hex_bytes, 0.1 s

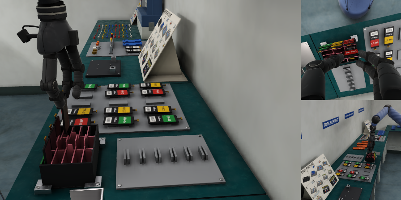R -202 262 651, 3 100 2, 18 -3 98, 36, tips 0 -30 176, 15 30 178, -15 26 177. Camera 416, 0 39 92, 100 0 0

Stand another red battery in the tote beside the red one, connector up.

80A7F08A0800800800DD9800800800800800800800800800
